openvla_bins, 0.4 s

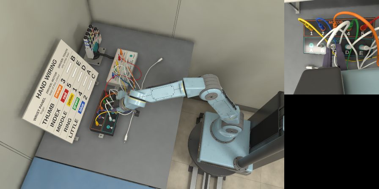R -147 78 1299, -65 31 69, 3 -90 44, 10. Base. Camera 1296, 1 -43 -90

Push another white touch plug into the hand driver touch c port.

128 129 129 129 127 129 0 128 128 128
